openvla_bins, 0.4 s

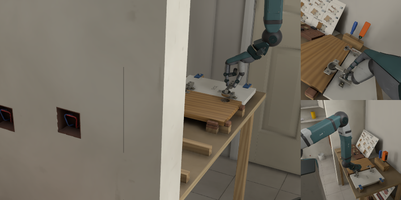R 316 -65 1940, -18 97 15, -88 -23 42, 4, tips 16 33 124, 16 59 126, 6 45 63. Base. Camera 825, 2 -91 -41

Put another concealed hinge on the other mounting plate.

127 138 128 127 128 131 0 128 128 128 128 128 128 128 128 128 128 128 128
